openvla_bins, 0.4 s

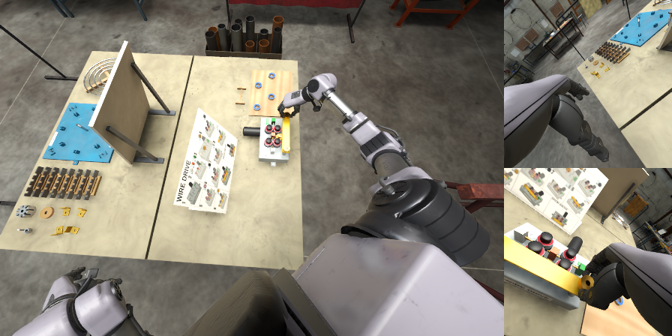R 177 -264 839, 0 32 95, -99 -14 4, 22, tips 15 29 124, 22 66 125, 5 66 125, -12 43 55, -28 40 51. L -441 314 480, 0 32 95, 99 16 -6, 96, tips 15 12 123, 26 -105 124, 5 -106 125, -16 -106 122, -40 -102 103. Base. Camera 842, 0 -32 -95

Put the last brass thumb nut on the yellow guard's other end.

128 129 132 128 128 128 21 128 128 128 128 128 128 128 128 128 128 128 128 128 128 128 128 128 128 128 128 128 255 128 128 128 128 128 128 128 128 128 128 128 128 128 128 128 128 128 128
